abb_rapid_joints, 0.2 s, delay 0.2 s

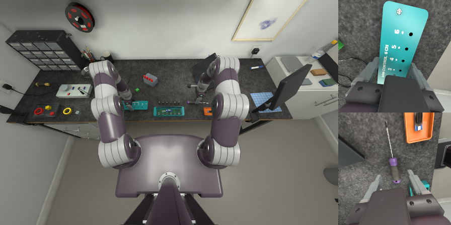R joints 6 52 23 77 6 28 79, 508 -221 84, 0 5 -100, -100 0 0, 71. L joints 16 71 -1 93 -1 18 -105, 477 309 30, 1 1 -100, -100 0 -1, 83. Torso joints 751. Base. Head 0 64. Camera 6 1 855, 43 0 -90, 0 -100 0
T_ROB_R: MoveAbsJ [5.6,51.8,23.1,76.8,5.9,28.3,79.2], vmax, fine, tool0;
T_ROB_R: g_MoveTo 70.9;
T_ROB_L: MoveAbsJ [16.0,70.5,-1.5,92.5,-0.8,17.7,-105.0], vmax, fine, tool0;
T_ROB_L: g_MoveTo 83.1;
Set_torso [750.9];
Set_base [0.0,0.0,0.0];
Set_head [0.0,64.1];

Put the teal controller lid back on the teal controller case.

T_ROB_R: MoveAbsJ [5.6,51.9,23.1,76.7,5.9,28.4,79.2], vmax, fine, tool0;
T_ROB_L: MoveAbsJ [11.1,58.6,-1.5,101.0,-0.8,21.6,-100.1], vmax, fine, tool0;
T_ROB_L: g_MoveTo 73.1;
Set_base [-0.1,-0.1,0.0];
